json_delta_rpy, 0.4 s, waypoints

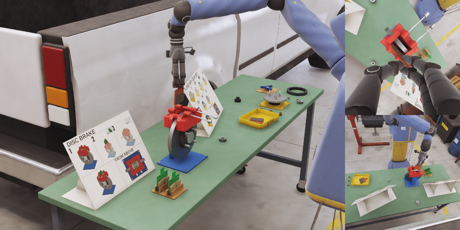R 859 -17 392, -9 11 -99, -72 68 14, 0, tips 0 -6 175, 15 9 177, -15 2 175. Base. Camera -343 1772 1125, 52 -76 -38, -82 -57 0

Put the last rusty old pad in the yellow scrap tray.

{"arm": {"position": {"x": -29.8, "y": -150.7, "z": -4.3}, "rotation": {"roll": -0.2, "pitch": -9.4, "yaw": -14.5}, "thumb": {"thumb_x": 0.0, "thumb_y": 20.8, "thumb_z": -12.7}, "index": {"index_x": 0.0, "index_y": -21.9, "index_z": -11.0}, "middle": {"middle_x": 0.0, "middle_y": -13.4, "middle_z": -6.7}}, "base": {"forward": 0.0, "left": -0.1, "turn_left": 0.0}}
